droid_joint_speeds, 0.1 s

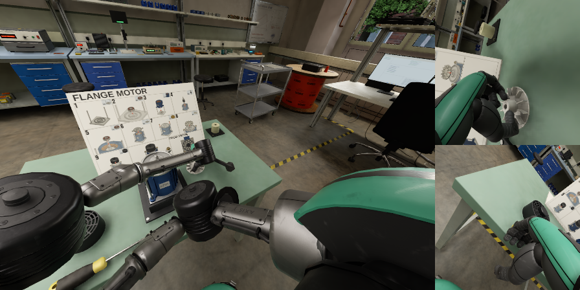R joints 63 -13 -96 103 20 -111 94, 266 196 29, 2 -9 -100, 99 16 1, 48, tips 15 15 124, 21 78 125, 4 78 125, -13 79 121, -27 81 109. L joints 90 -23 -110 51 49 -56 45, 536 -239 17, 28 29 -91, -73 68 -1, 11, tips 17 -28 107, 18 -65 108, 7 -43 74, -10 -40 66, -22 -39 60. Torso joints 230. Base. Head -33 32. Camera 137 -49 492, 62 -47 -63, -55 -83 8

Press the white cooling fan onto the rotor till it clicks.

[0.00, 0.00, 0.00, 0.00, 0.00, 0.00, 0.00, 0.50, 0.000, 0.000, 0.000, 0.000, 0.000, 0.000, 0.000, 0.000, 0.000, 0.000, 0.000, 0.000, 0.000, 0.000, 0.000, 0.00, 0.00, 0.00, 0.00, 0.00, 0.00, 0.00, 0.92, -0.001, -0.016, 0.001, 0.004, 0.013, 0.001, 0.000, 0.000, 0.000, 0.000, 0.000, 0.000, 0.000, 0.000, 0.000, 0.000, 0.000, 0.000, 0.00, 0.00, 0.00]
